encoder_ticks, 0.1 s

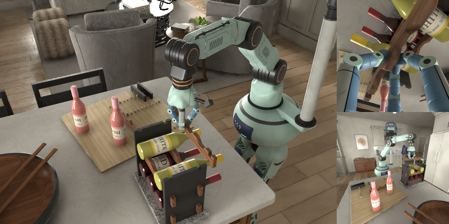R joints -23 37 47 -1 94 24, 556 238 315, -2 1 -100, 100 -1 -2, 5, tips 0 -15 145, 5 7 142, -5 7 141. Torso joints 320. Base. Camera 927 929 954, -34 -73 -60, -90 43 -2
1783,2466,2582,2042,3113,2319,5,0,-15,145,5,7,142,-5,7,141,320,0,0,2048

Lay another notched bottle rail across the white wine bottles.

1817,2453,2634,2058,3053,2290,23,0,13,126,-20,-11,118,20,-12,118,320,0,0,2048
